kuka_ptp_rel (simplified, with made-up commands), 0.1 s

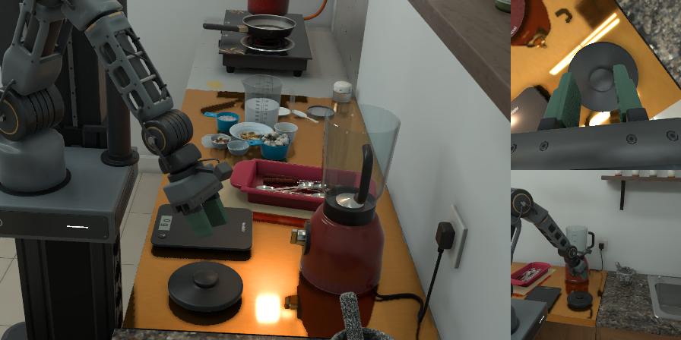R joints -60 17 124 1 7 -1, 295 401 984, 26 46 -85, 86 -51 0, 38. Torso joints 529. Camera 1333 446 1648, -89 3 -46, 0 100 6

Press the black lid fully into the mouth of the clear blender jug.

PTP_REL {A1 -0.04, A2 -0.10, A3 -0.03, A4 -0.16, A5 0.12, A6 0.19}
SET_torso({t1 -9.4})
